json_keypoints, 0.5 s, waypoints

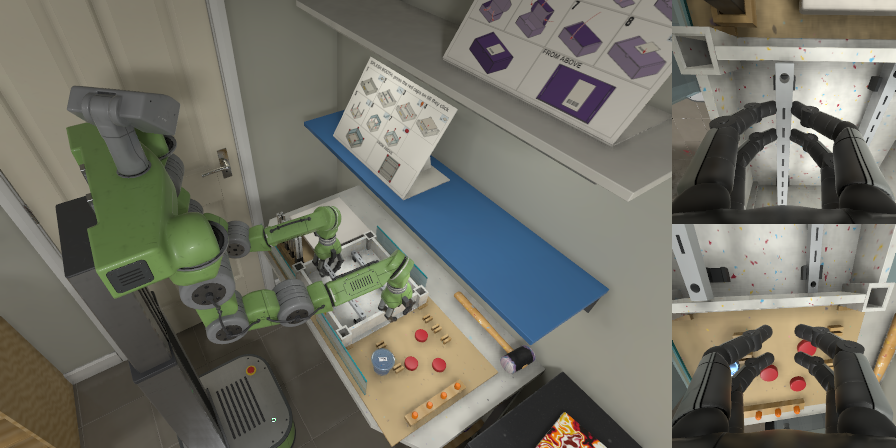R 595 -275 122, 13 1 -99, 99 0 13, 24, tips 18 -20 147, 18 20 147, -18 20 147, -18 -20 147. L 505 16 88, -1 -2 -100, 100 -1 -1, 10, tips 18 13 145, 18 -14 145, -18 -13 145, -18 13 145. Base. Camera 52 -807 1240, 36 61 -70, 86 -51 0
{"right": {"points": [579.8, -276.7, 240.8, 573.2, -275.3, 119.0, 616.7, -275.4, 124.5], "thumb": [18.4, -19.9, 146.8], "index": [18.4, 19.9, 146.6], "middle": [-18.4, 20.1, 146.7], "ring": [-18.4, -20.2, 146.6]}, "left": {"points": [505.8, 18.9, 207.6, 520.2, 16.3, 87.5, 490.0, 16.5, 87.7], "thumb": [18.5, 12.6, 145.4], "index": [18.4, -13.6, 145.4], "middle": [-18.4, -13.4, 145.4], "ring": [-18.4, 13.0, 145.3]}, "base": [0.0, 0.0, 0.000]}

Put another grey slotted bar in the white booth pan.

{"right": {"points": [578.6, -275.7, 240.6, 573.2, -274.6, 118.7, 616.9, -274.6, 124.8], "index": [18.4, 20.2, 146.7], "middle": [-18.4, 20.4, 146.8], "ring": [-18.4, -20.0, 145.7]}, "left": {"points": [505.7, 19.4, 168.0, 515.2, 16.2, 48.0, 495.2, 16.4, 48.1], "thumb": [18.4, -11.8, 131.6], "index": [18.4, 21.9, 124.1], "middle": [-18.4, 22.0, 124.0], "ring": [-18.4, -21.7, 124.4]}, "base": [0.0, 0.5, 0.000]}
